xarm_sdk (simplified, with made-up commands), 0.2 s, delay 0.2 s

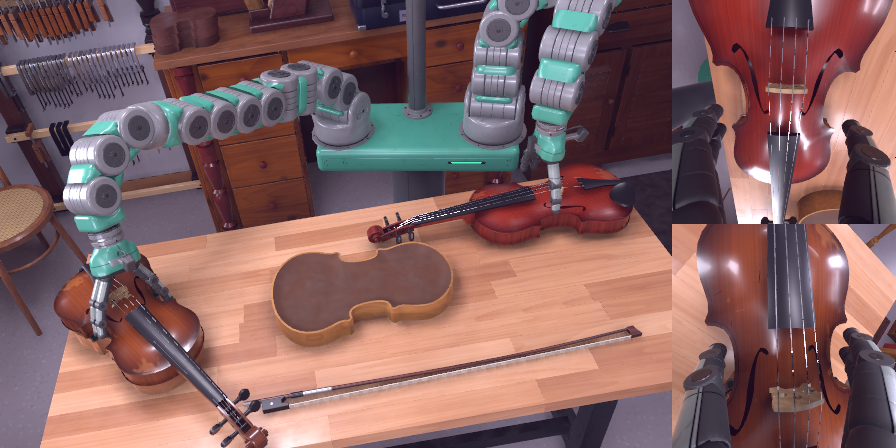R 848 -509 90, 38 17 -91, 79 -57 22, 126, tips 0 -75 146, 12 73 148, -12 72 147. L 453 292 92, 0 0 -100, 96 28 0, 126, tips 0 75 145, 12 -74 147, -12 -74 147. Camera 1527 83 969, -72 -17 -67, -14 98 -11
right.set_servo_cartesian([847.7, -508.7, 90.0, 166.3, -20.6, 59.0])
right.set_gripper_position(850)
right.move_thumb(0.0, -74.7, 146.4)
right.move_index(11.5, 72.7, 147.6)
right.move_middle(-11.5, 71.6, 147.5)
left.set_servo_cartesian([453.0, 292.2, 92.4, -179.8, -0.1, 106.0])
left.set_gripper_position(850)
left.move_thumb(0.0, 75.1, 145.4)
left.move_index(11.5, -74.1, 146.5)
left.move_middle(-11.5, -74.1, 146.5)

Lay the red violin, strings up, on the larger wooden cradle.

right.set_servo_cartesian([825.5, -499.1, 146.2, 165.1, -20.7, 59.4])
right.move_thumb(0.0, -74.7, 145.4)
right.move_index(11.5, 73.7, 146.6)
right.move_middle(-11.5, 73.6, 146.5)
left.set_servo_cartesian([452.5, 291.8, 46.7, -179.9, 0.0, 106.1])
